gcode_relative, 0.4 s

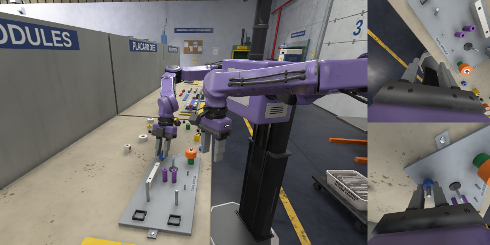R 499 59 906, 20 22 -96, -75 66 0, 25. L 381 280 1013, 0 0 -100, 28 -96 0, 50. Base. Camera 624 744 1307, -29 -89 -35, -95 30 2

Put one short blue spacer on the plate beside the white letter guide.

T1 G91 G1 X0.6 Y-0.1 Z-7.6 A0.0 B0.0 C0.0 S15.9
